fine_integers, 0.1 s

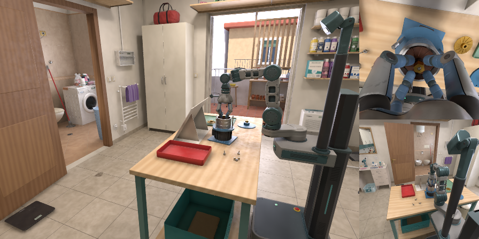R 520 34 190, 0 0 -100, -62 -78 0, 32, tips 0 -26 157, 25 0 157, 0 25 157, -26 0 157. Base. Camera 291 1434 585, 36 -88 -29, -93 -38 -1
51951,3449,18957,-29660,10343,80,3182,0,-2581,15725,2538,0,15717,0,2501,15700,-2577,0,15730,0,0,0

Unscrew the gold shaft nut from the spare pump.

51926,3446,18909,-29091,11909,67,3227,0,-2593,15727,2549,0,15713,0,2473,15721,-2515,0,15739,-6,0,3
